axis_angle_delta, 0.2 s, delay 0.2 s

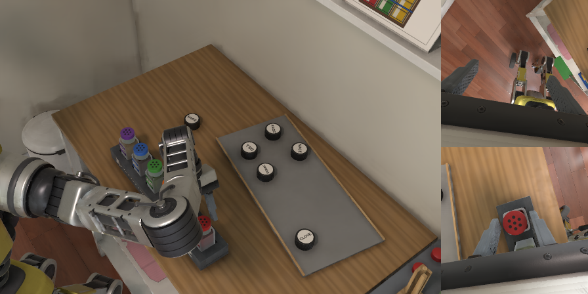R 176 -457 946, -29 -34 -90, -76 65 0, 47. L 348 249 1169, 0 0 -100, 0 -100 0, 110. Base. Camera -479 -719 1973, 64 21 -74, 31 -95 0

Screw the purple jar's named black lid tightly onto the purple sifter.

right position: 0.1 -0.2 1.3; rotation: 0.73 -0.36 0.58 0.9; gripper: 4.8
left position: 0.0 0.0 0.0
base: 0.0 0.0 0.0
